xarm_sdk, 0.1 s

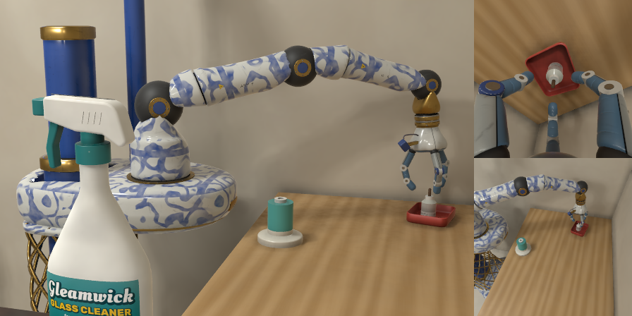R 681 253 891, 10 -2 -99, -34 94 -5, 68, tips 0 -43 146, 36 21 147, -36 21 146. Base. Camera 604 -1340 1285, -25 94 -21, 97 26 0
arm.set_servo_cartesian([680.8, 253.1, 890.8, -176.9, 4.9, -160.0])
arm.set_gripper_position(408)
arm.move_thumb(0.0, -43.0, 146.2)
arm.move_index(36.2, 20.9, 146.6)
arm.move_middle(-36.2, 20.5, 146.5)
base.move(0.0, 0.0, 0.0)

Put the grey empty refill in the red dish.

arm.set_servo_cartesian([667.9, 247.7, 935.5, -176.9, 4.8, -160.0])
arm.set_gripper_position(506)
arm.move_thumb(0.0, -50.0, 146.1)
arm.move_index(44.0, 25.1, 146.5)
arm.move_middle(-43.1, 24.5, 146.4)
base.move(0.1, 0.0, 0.0)
